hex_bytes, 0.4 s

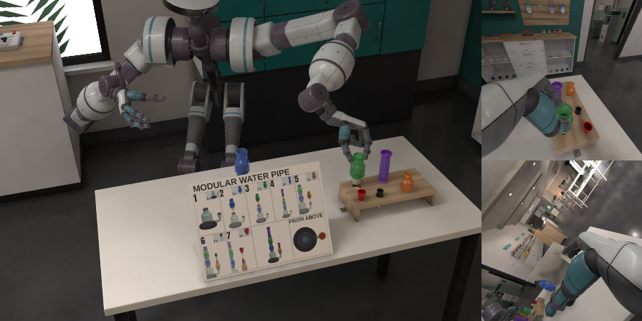R -347 909 1759, 95 11 -28, -29 13 -95, 119, tips 21 -14 152, 30 130 154, 6 130 155. L 367 1028 1600, 15 86 -49, -96 0 -28, 18, tips 21 -31 153, 23 -83 155, 9 -55 79. Base. Camera 1979, -2 54 84, 100 4 0

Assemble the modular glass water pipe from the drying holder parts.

8008008008008008000008008008008008008008008008008D5AC151C6F18009BAFB1800800800800800800800800800800800800
